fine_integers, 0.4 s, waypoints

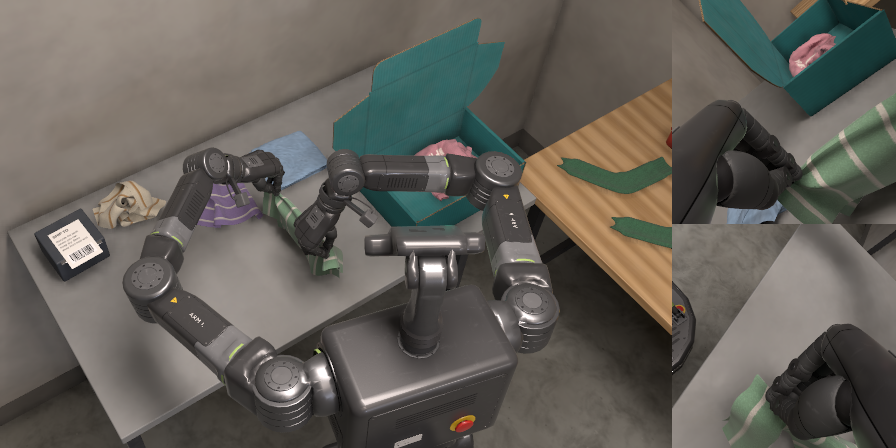R 398 20 149, 6 -23 -97, -24 94 -24, 0, tips 15 43 122, 22 47 125, 3 48 126, -13 47 122, -28 49 109. L 593 70 150, 6 -26 -96, -25 93 -26, 0, tips 13 -47 122, 21 -45 124, 3 -50 127, -12 -47 122, -28 -49 109. Base. Camera -519 369 1560, 56 -23 -80, -34 -94 3
39761,2045,14889,-3786,30637,-3746,0,1450,4267,12249,2155,4684,12452,337,4803,12552,-1269,4668,12198,-2777,4890,10929,59323,7033,14983,-4050,30574,-4121,0,1257,-4689,12221,2117,-4531,12394,302,-5007,12660,-1229,-4696,12158,-2761,-4882,10916,0,0,0

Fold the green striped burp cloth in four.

41178,-3235,13581,-3806,30540,-4309,0,2218,8064,9760,1781,2331,11052,558,3330,11757,-1269,4663,12197,-2769,4943,10925,60763,1805,13811,-4016,30484,-4399,41,2195,-8425,9601,1803,-2335,11031,598,-3364,11709,-1228,-4645,12153,-2751,-4878,10916,25,-6,-2
